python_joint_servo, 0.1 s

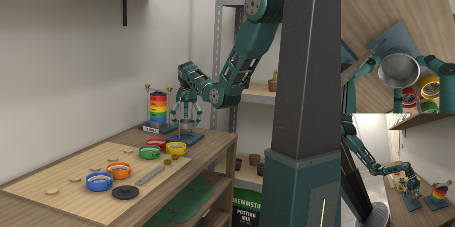R joints 3 25 84 -19 -74 -152, 574 -57 88, -1 0 -100, -85 53 0, 75, tips 0 -46 152, 40 23 152, -40 23 152. Torso joints 787. Base. Camera -692 769 509, 83 -49 -25, -50 -86 2
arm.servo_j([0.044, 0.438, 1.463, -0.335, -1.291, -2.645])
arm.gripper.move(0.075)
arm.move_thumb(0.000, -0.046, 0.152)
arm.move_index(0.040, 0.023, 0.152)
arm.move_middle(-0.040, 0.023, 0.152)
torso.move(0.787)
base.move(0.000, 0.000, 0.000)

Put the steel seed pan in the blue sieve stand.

arm.servo_j([0.044, 0.421, 1.376, -0.349, -1.188, -2.604])
arm.gripper.move(0.060)
arm.move_thumb(0.000, -0.032, 0.150)
arm.move_index(0.025, 0.015, 0.149)
arm.move_middle(-0.024, 0.009, 0.148)
